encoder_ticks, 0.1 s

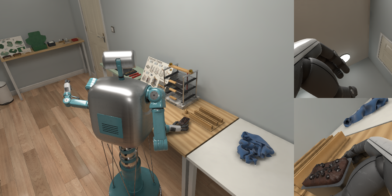R joints -25 14 -21 109 98 76 5, 322 -343 801, 93 -26 -26, -27 -96 0, 76, tips 15 1 125, 21 93 126, 4 92 125. L joints 33 14 100 92 87 -68 -87, 297 724 1035, 81 56 -18, -11 -14 -98, 28, tips 15 -25 124, 21 -68 125, 4 -68 125. Torso joints 305. Base. Camera -957 -663 1871, 77 37 -52, 39 -92 -8
1762,2204,1805,3289,3163,2916,2100,76,15,1,125,21,93,126,4,92,125,2428,2208,3191,3095,3034,1276,1057,28,15,-25,124,21,-68,125,4,-68,125,305,0,0,2048

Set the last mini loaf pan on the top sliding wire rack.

1763,2204,1805,3289,3163,2916,2100,69,15,5,125,21,88,126,4,87,125,2428,2208,3191,3095,3034,1276,1057,28,15,-25,124,21,-68,125,4,-68,125,305,0,0,2048
